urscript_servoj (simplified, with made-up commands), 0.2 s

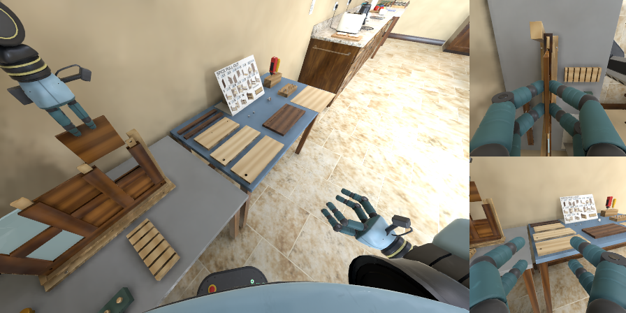R joints -44 120 -57 130 -102 -95 -107, 271 -340 1020, 89 44 -9, 44 -90 -7, 60, tips 19 -38 131, 19 38 131, -19 38 131, -19 -38 131. L joints 114 54 -96 80 100 -105 67, 517 339 1192, 1 2 -100, -76 -64 -2, 0, tips 19 6 130, 19 -9 130, -19 -9 131, -19 7 131. Torso joints 769. Base. Camera 129 -12 1464, 63 -10 -77, -16 -99 0
right: servoj([-0.7759, 2.0924, -0.9871, 2.2749, -1.7849, -1.6555, -1.8709])
right: rq_move(118)
right: set_thumb([0.019, -0.038, 0.131])
right: set_index([0.019, 0.038, 0.131])
right: set_middle([-0.019, 0.038, 0.131])
right: set_ring([-0.019, -0.038, 0.131])
left: servoj([1.9893, 0.9453, -1.6834, 1.3987, 1.7488, -1.8308, 1.1608])
left: rq_move(255)
left: set_thumb([0.019, 0.006, 0.130])
left: set_index([0.019, -0.009, 0.130])
left: set_middle([-0.019, -0.009, 0.131])
left: set_ring([-0.019, 0.007, 0.131])
set_torso([0.769])
set_base([0.000, 0.000, 0.0000])

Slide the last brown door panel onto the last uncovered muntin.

right: rq_move(117)
right: set_thumb([0.019, -0.039, 0.131])
right: set_middle([-0.019, 0.039, 0.131])
right: set_ring([-0.019, -0.039, 0.131])
left: servoj([1.9778, 0.9523, -1.6852, 1.4103, 1.7442, -1.8179, 1.1640])
left: set_thumb([0.018, -0.016, 0.118])
left: set_index([0.019, 0.028, 0.102])
left: set_middle([-0.019, 0.029, 0.101])
left: set_ring([-0.019, -0.030, 0.101])
set_base([0.000, 0.000, -0.0001])
